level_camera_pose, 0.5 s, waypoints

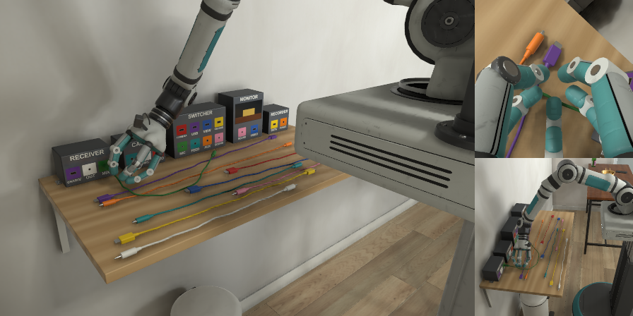R -273 366 789, -52 71 -48, -48 22 85, 26, tips 0 -21 146, 20 -7 146, 13 17 146, -12 17 147, -20 -7 146. Base. Camera 1336, 0 38 93, 100 -1 0
R432591447448571452452522585026t500500500i500500500m500500500r500500500l500500500 B500500500

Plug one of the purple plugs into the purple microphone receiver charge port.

R430593445448571452452522585027
